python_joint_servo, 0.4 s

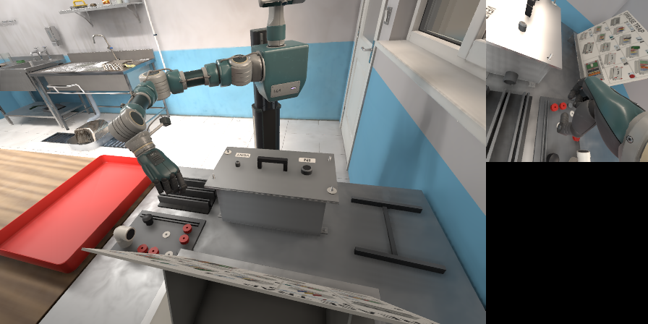R joints 70 90 -72 83 118 -62 -51, 472 -498 148, 1 0 -100, 81 59 1, 20, tips 17 23 106, 17 71 108, 6 43 74, -10 40 66, -21 39 60. Torso joints 655. Base. Camera 1012 -395 587, -80 17 -58, 26 96 -9
arm.servo_j([1.215, 1.576, -1.250, 1.445, 2.067, -1.078, -0.895])
arm.gripper.move(0.020)
arm.move_thumb(0.017, 0.023, 0.106)
arm.move_index(0.017, 0.071, 0.108)
arm.move_middle(0.006, 0.043, 0.074)
arm.move_ring(-0.010, 0.040, 0.066)
arm.move_little(-0.021, 0.039, 0.060)
torso.move(0.655)
base.move(0.000, 0.000, 0.000)

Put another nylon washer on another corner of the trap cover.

arm.servo_j([1.110, 1.416, -1.283, 1.106, 2.154, -0.999, -1.086])
arm.move_thumb(0.017, 0.022, 0.107)
arm.move_little(-0.021, 0.039, 0.059)
